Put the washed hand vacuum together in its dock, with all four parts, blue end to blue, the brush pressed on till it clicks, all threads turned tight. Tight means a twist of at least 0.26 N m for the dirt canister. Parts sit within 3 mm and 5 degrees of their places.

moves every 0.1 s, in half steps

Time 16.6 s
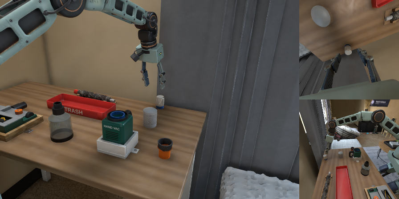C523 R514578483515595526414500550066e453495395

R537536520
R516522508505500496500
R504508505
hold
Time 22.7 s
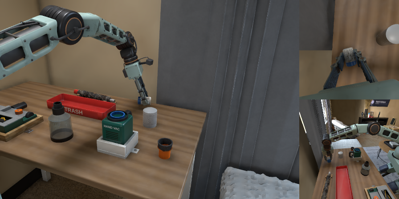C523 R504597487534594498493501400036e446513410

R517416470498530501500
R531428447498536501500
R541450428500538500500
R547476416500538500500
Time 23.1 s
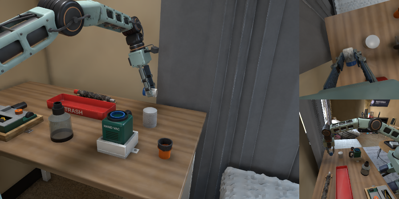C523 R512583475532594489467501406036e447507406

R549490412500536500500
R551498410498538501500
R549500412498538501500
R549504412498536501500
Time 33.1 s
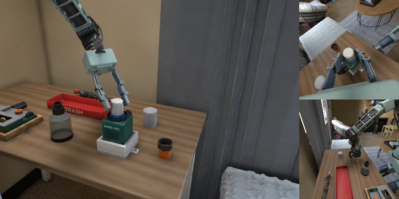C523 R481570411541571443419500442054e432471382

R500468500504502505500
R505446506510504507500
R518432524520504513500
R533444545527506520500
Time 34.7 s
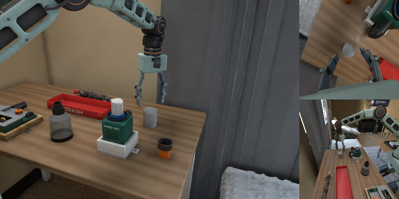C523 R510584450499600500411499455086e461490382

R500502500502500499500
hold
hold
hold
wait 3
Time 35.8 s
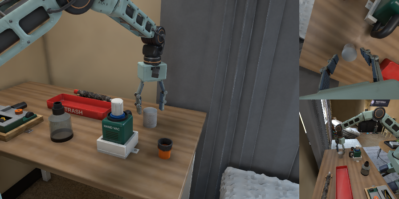C523 R510593449500600500408500461086e462491382

R499524498
R500508500
hold
hold
R500500500500500500466
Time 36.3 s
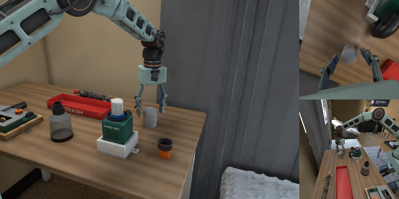C523 R510595449500600500407500463086e462493383

hold
hold
hold
hold
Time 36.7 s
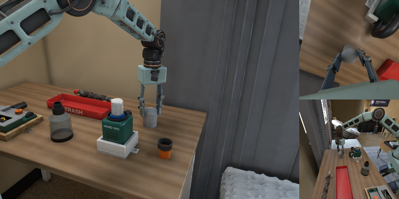C523 R510595449500600500407500463056e462493383

hold
hold
R500500500500500500495
R500496500
R500472500
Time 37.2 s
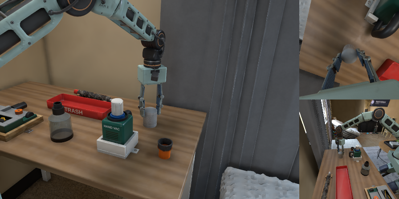C523 R510594449500600500407500463056e462492383

R499440498
R498412497
R496400491
R489394481
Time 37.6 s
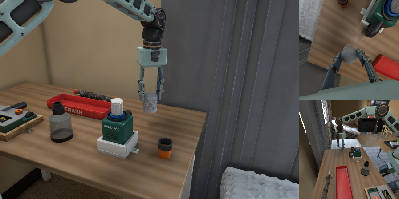C523 R509575448500600501407500463056e459486380

R481398471
R472406459
R464418447
R457430435
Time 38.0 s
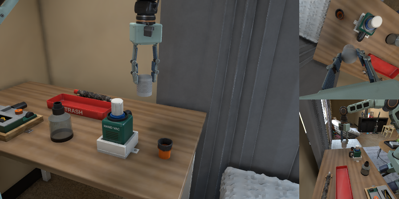C523 R504557439500600501407501463056e450473370

R451444427
R445456419
R444462414
R444472414
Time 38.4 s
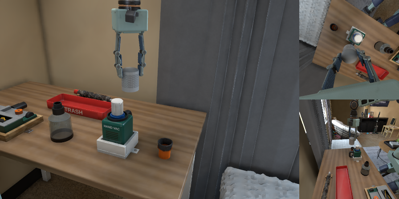C523 R491546420501600501407501463056e435461356

R445484419
R460508440
R478528464
R492526486
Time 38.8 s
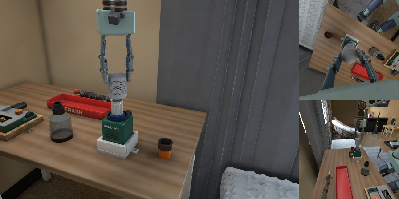C523 R483548409500600501407500463056e424456348

hold
hold
R501500502
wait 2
R500520500
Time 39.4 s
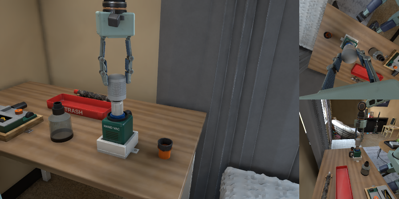C523 R483549408500600500407500463056e424456348

R500542500
R500558500
R499562498
R499550498
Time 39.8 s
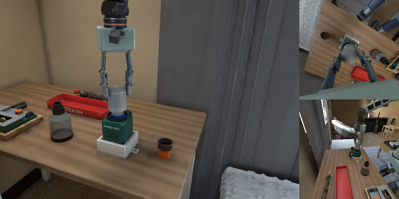C523 R483560408500600500407500463056e427457350

R500534500
R500524500
R500520500
R500512500
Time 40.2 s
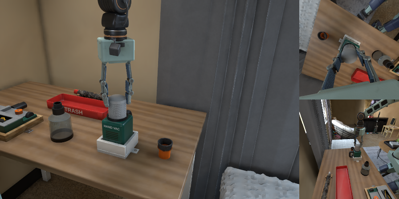C523 R483566408500600500407500463056e429458351

R500508500
hold
hold
R501500502
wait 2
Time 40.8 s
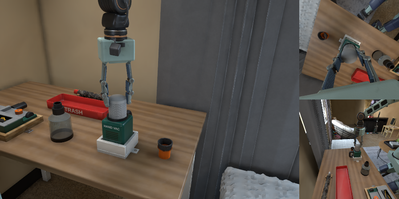C523 R483566408500600500407500463056e429458351

hold
R500500500500500500516
hold
hold
hold
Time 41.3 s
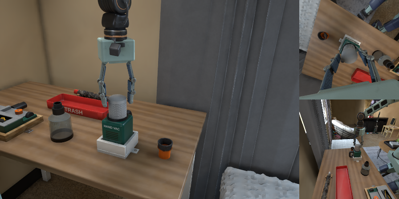C523 R483566408500600500407500463070e429458351

hold
hold
R500500500500500500533
R497484500500492500500
R494460499500480500500
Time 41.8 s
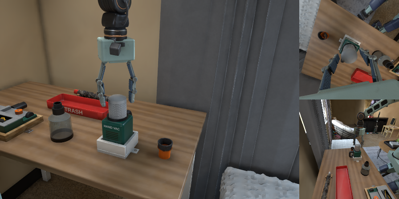C523 R483566408500600500407500462079e429457350

R472448506500458500500
R442450516499432498500
R418468521499418498500
R408492523498416501500
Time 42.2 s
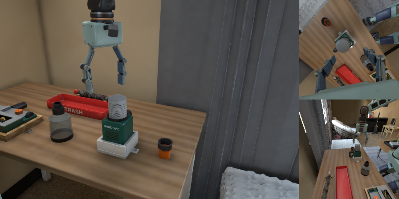C523 R472555411501600500435501424105e420455347

R403512524498416501500
R403522524500416500500
R405526523501416502500
R406528525500414503500
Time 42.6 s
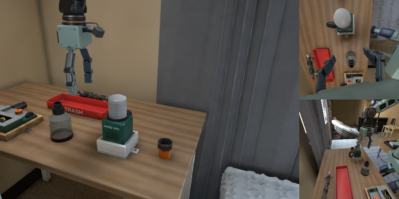C523 R453558416501600500485500401105e412454346

R406528525500414500500
R408528523500418500500
R426532517501438502500
R454536512500464503500
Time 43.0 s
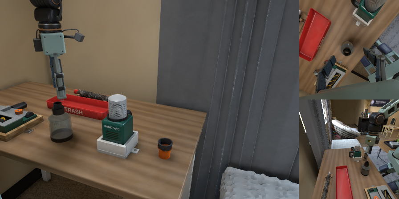C523 R432565421501600500550499413105e411454347

R479526505501486502500
R492510503501496502500
hold
hold
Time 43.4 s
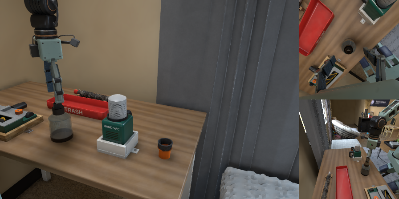C523 R429569422500600500556500417105e412454349

hold
hold
R501530502
R502560503
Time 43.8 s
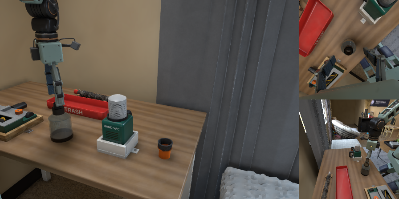C523 R429573422500600500556500417105e414454350

R504584505
R504592505
R502582503
R501560502
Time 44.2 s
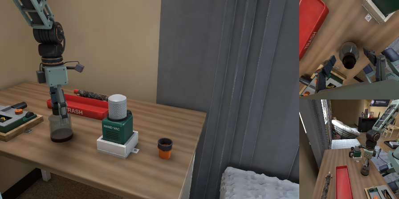C523 R430591423500600499556500417105e425459361

R500532500
R500510500
hold
hold
R500498500500500500462
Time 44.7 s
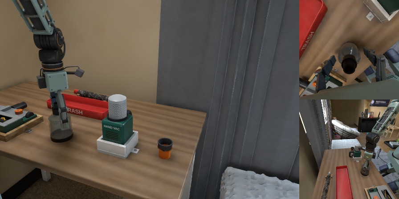C523 R430594423500600500556500417105e427460363

hold
hold
hold
hold
hold
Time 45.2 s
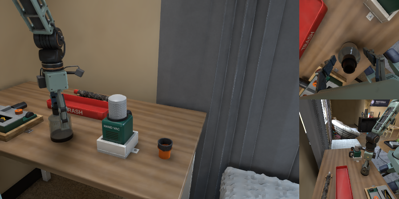C523 R430594423500600500556500417099e427460363

hold
hold
hold
hold
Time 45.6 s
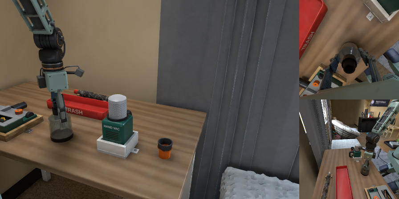C523 R430594423500600500556500417073e427460363

hold
hold
R500496500
R500472500
R501442502500498500500
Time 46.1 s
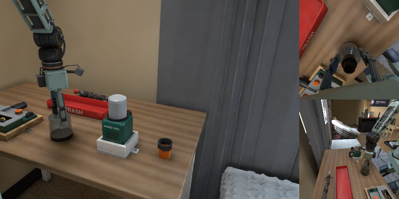C523 R430593423500600500556500417073e425459361

R506416498500496500500
R510400497500496500500
R520396493500494500500
R533398491500494500500
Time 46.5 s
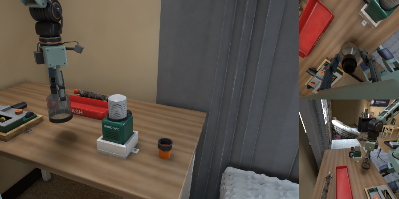C523 R432571422500600501559500419073e415454350

R548404487498494501500
R559412486497494500500
R571422482497494500500
R581432478500494500500
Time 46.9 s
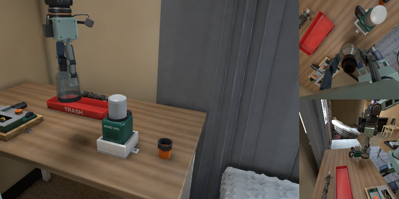C523 R444551419500600500562500422073e409453344

R588442475500494500500
R593450474499494498500
R595456474499494498500
R594462475
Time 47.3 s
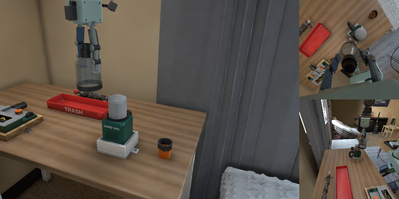C523 R464540414500600500566500425073e413453344

R575478480499496498500
R551494485e535504497
R537500490500498500500e538504487
R539500489502498499500e538506484
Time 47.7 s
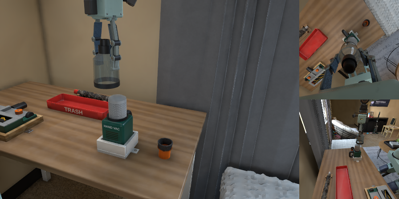C523 R477537410500600499567500426073e421454344

R538502491e537508485
R527520493500498500500e530506490
R515540497500498500500e522504496
R504532499
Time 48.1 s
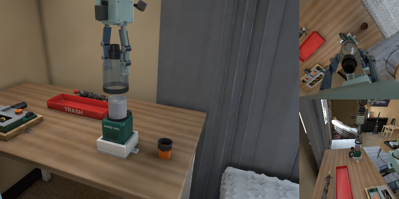C523 R483542408500600500569500427073e428456342

R500512500
hold
hold
R502516503
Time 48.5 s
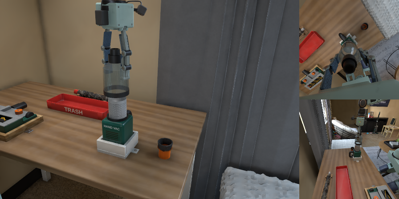C523 R483543408500600500569500427073e428456342

R503536508
R503558508
R500570503
R500564500
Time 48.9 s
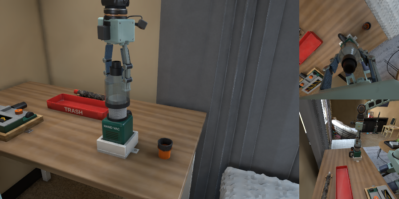C523 R483555409500600499569500427073e433458343

R500544500
R498520501
R498506501
hold
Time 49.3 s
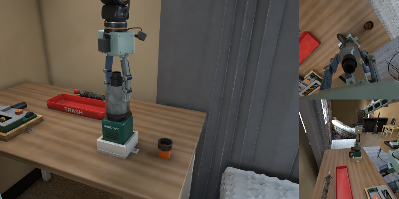C523 R483561410500600500569500427073e436459343

hold
R499502498
R499506498
R502508499
R500508500
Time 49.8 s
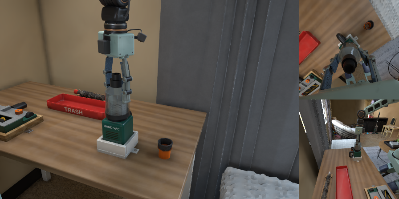C523 R483562409500600500569500427073e436459343

R500508500
R500510500
hold
hold
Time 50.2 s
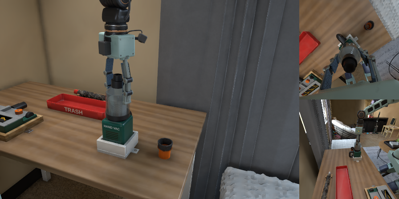C523 R484563409500600501569500427073e437459343

hold
R496508501498512501500
R494508499498524501500
R497506500500540500500
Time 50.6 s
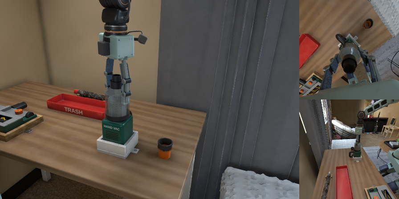C523 R483563409500600500564500423073e436459344

R500506500500558500500
R500506500500582500500
R500506500500602500500
R498506501500610500500
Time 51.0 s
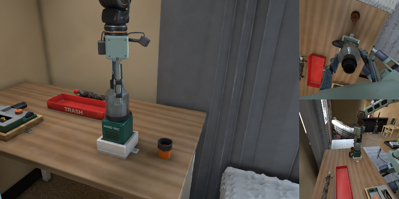C523 R483563409500600500510500400072e434458346

R498506501500612500500
R498506501500612500500
R500506503500612500500
R500506503500614500500
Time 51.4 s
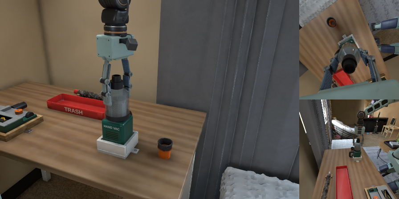C523 R483563409500600500441500419072e431458348

R501506504500614500500
R501504504500614500500
R501504504502612499500
R501504502502614499500
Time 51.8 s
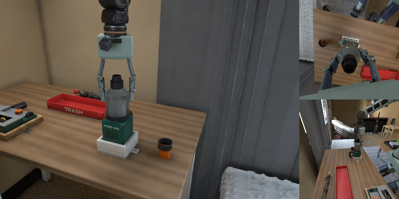C523 R483564409500600499400500501072e430457350

R502504503503614500500
R504504502502612499500
R504504502502614499500
R504504502502612499500e501502502
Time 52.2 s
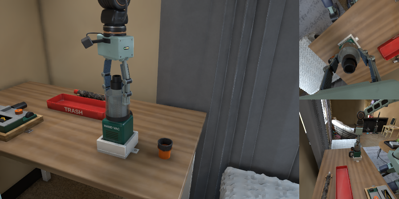C523 R483564409500600499427500568072e428457352

R504504502502612499500
R506504501502610499500
R506504501502612499500
R506504501502612499500
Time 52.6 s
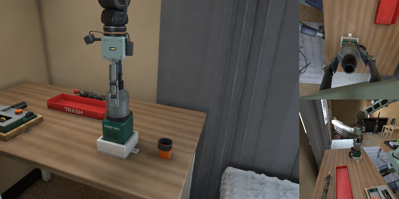C523 R482564409500600500501500600072e427457352

R504504499502612499500
R504504499502612499500
R503504498500614500500
R503504498500614500500
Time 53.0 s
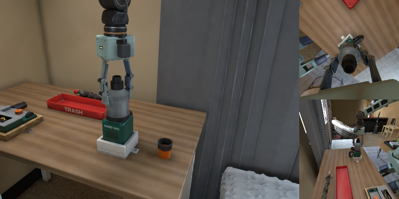C523 R483564410499600500581501558072e426457354

R502504496500612500500
R502504496500608500500
R502504496500602500500
R502504496500592500500
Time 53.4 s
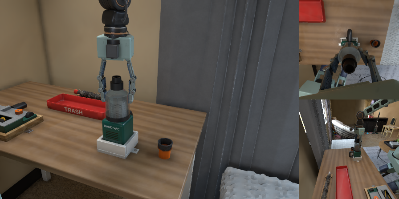C523 R483564410500600500598500482072e425457355

R500504497500580500500
R500504497500564500500
R499504496500552500500
R499504496500540500500e481502524
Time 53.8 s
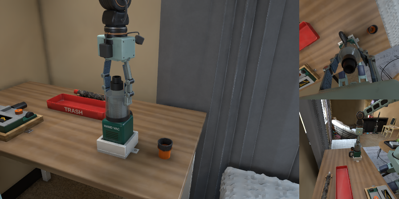C523 R483564409500600500578500438072e424457356

R499504496498530501500e467504539
R499504498497522500500e469504538
hold
R500502497500506500500
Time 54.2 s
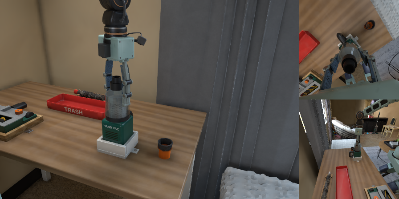C523 R483564410500600500569500428072e419458362

hold
hold
R500500500500500500500
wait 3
R500500500500500500518
hold
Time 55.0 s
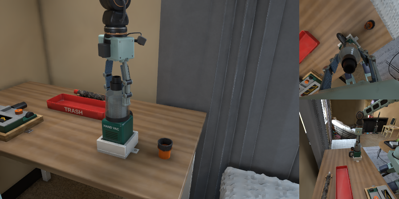C523 R483564409500600500569500428078e419458362

hold
hold
hold
hold
R500494500
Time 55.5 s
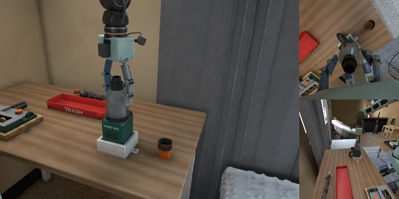C523 R483564410500600500569500428090e419458362

R500470497
R500442497500494500500
R503418498500482500500
R510404497500474500486
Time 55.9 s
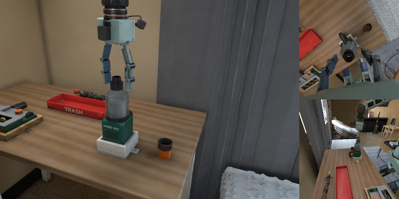C523 R483553409500600500573500432090e417456358

R528404491500472500500
R548414484498470501500
R572450479498470501500
R591486475500470500500
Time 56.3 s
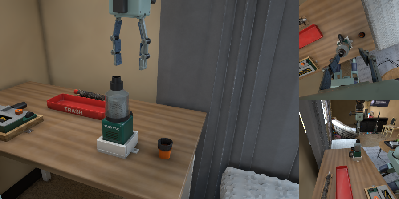C523 R496535405500600500588500452076e420457358

R596522472500470500500
R590544473499470498500
R579562476499470498500
R569576479500470500500
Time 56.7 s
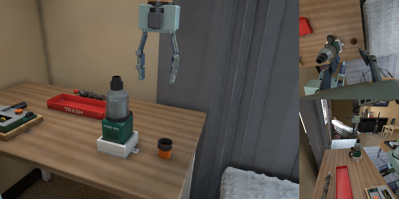C523 R514546400499600500596501474076e433463366

R555588484502472499500
R542598489500472497500
R526602491500470497500
R515604497500470497500
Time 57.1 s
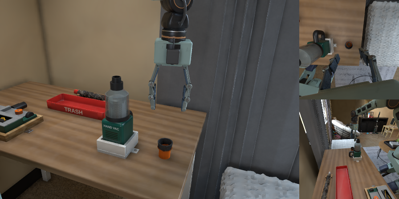C523 R523567397499600500600501496076e443469371

R508604497502470499500
R502596499500474500500
R500578500499484498500
R498552501500492497500
